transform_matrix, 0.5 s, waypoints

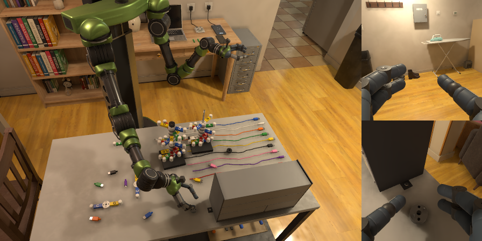R 823 -401 829, 86 13 -50, 27 -94 22, 43, tips 0 -31 145, 12 30 147, -12 29 147. L 570 436 1100, 81 58 -2, 58 -81 -14, 43, tips 0 31 145, 12 -30 146, -12 -30 146. Base. Camera 1066 -825 1837, -42 56 -72, 78 62 2
right matrix: 0.440 0.268 0.857 0.823 0.320 -0.939 0.129 -0.401 0.839 0.218 -0.499 0.829; gripper: 0.043; thumb: 0.000 -0.031 0.145; index: 0.012 0.030 0.147; middle: -0.012 0.029 0.147
left matrix: 0.099 0.575 0.812 0.570 -0.103 -0.806 0.583 0.436 0.990 -0.142 -0.020 1.100; gripper: 0.043; thumb: 0.000 0.031 0.145; index: 0.012 -0.030 0.146; middle: -0.012 -0.030 0.146
base: 0.000 0.000 0.000

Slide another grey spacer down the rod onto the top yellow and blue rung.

right matrix: 0.440 0.268 0.857 0.829 0.320 -0.938 0.129 -0.401 0.839 0.217 -0.499 0.778; gripper: 0.038; thumb: 0.000 -0.027 0.145; index: 0.012 0.026 0.147; middle: -0.012 0.024 0.147
left matrix: 0.098 0.575 0.812 0.571 -0.104 -0.806 0.583 0.436 0.990 -0.141 -0.019 1.100; gripper: 0.044; index: 0.012 -0.029 0.146; middle: -0.012 -0.029 0.146
